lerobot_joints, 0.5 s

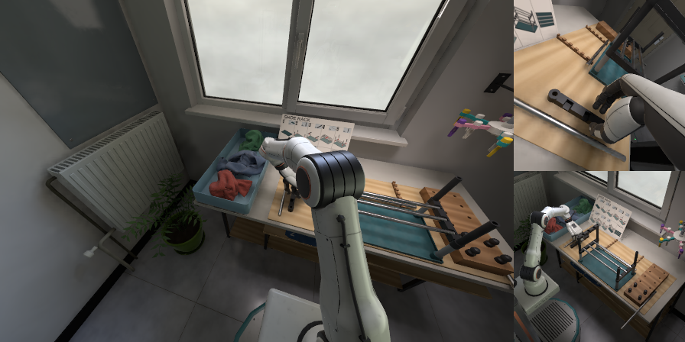R joints -29 38 84 -61 95 102, 623 164 54, 0 0 -100, 0 -100 0, 34, tips 21 39 176, 34 94 178, 9 94 178, -14 57 93, -30 55 84. Torso joints 458. Base. Camera 21 182 731, 70 21 -68, 29 -96 0
{"j1.pos": -28.7, "j2.pos": 38.1, "j3.pos": 84.2, "j4.pos": -61.0, "j5.pos": 95.2, "j6.pos": 102.3, "grip.pos": 25, "thumb_x.pos": 21.2, "thumb_y.pos": 39.2, "thumb_z.pos": 176.4, "index_x.pos": 34.1, "index_y.pos": 94.4, "index_z.pos": 178.2, "middle_x.pos": 9.0, "middle_y.pos": 94.0, "middle_z.pos": 178.0, "ring_x.pos": -13.8, "ring_y.pos": 56.8, "ring_z.pos": 93.3, "little_x.pos": -30.0, "little_y.pos": 55.4, "little_z.pos": 84.4, "t1.pos": 458.2, "forward.pos": 0.0, "left.pos": 0.0, "turn_left.pos": 0.0}

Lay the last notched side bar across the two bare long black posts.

{"j1.pos": -28.7, "j2.pos": 39.5, "j3.pos": 84.9, "j4.pos": -60.3, "j5.pos": 92.9, "j6.pos": 104.4, "grip.pos": 25, "thumb_x.pos": 21.3, "thumb_y.pos": 39.1, "thumb_z.pos": 176.4, "index_x.pos": 34.1, "index_y.pos": 94.4, "index_z.pos": 178.2, "middle_x.pos": 8.9, "middle_y.pos": 94.1, "middle_z.pos": 178.0, "ring_x.pos": -13.8, "ring_y.pos": 56.4, "ring_z.pos": 93.3, "little_x.pos": -29.5, "little_y.pos": 55.5, "little_z.pos": 84.3, "t1.pos": 458.3, "forward.pos": 0.0, "left.pos": -0.2, "turn_left.pos": 0.0}
